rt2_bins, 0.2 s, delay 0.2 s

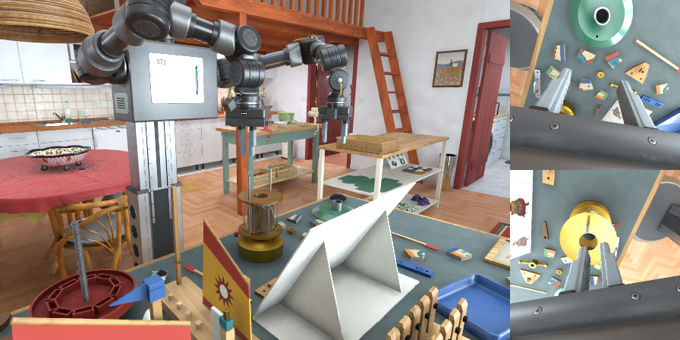R 540 -7 326, 0 0 -100, -88 -48 0, 15. L 544 412 317, 0 0 -100, 97 23 0, 60. Base. Camera 1194 -589 490, -71 66 -24, 68 73 0

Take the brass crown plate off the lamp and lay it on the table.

0 129 134 121 129 127 120 221 128 128 128 128 128 128 115 128 128 128
